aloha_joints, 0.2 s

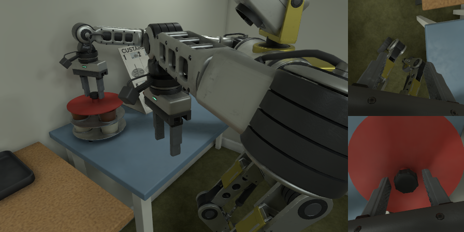R joints 95 20 -84 52 -91 99 -35, 586 -172 147, 0 -1 -100, 92 -38 0, 51. L joints 120 57 -100 128 -67 92 -81, 322 196 182, 0 0 -100, 48 -88 0, 60. Torso joints 349. Base. Camera 317 615 463, -2 -89 -46, -100 3 0
[2.098, 0.992, -1.740, 2.228, -1.173, 1.613, -1.420, 0.54, 1.663, 0.351, -1.470, 0.914, -1.588, 1.731, -0.612, 0.46, 0.349, 0.000, 0.000, 0.000]

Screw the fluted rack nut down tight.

[2.098, 0.992, -1.740, 2.228, -1.173, 1.613, -1.420, 0.54, 1.663, 0.351, -1.470, 0.914, -1.589, 1.731, -0.612, 0.44, 0.349, 0.000, 0.000, 0.000]
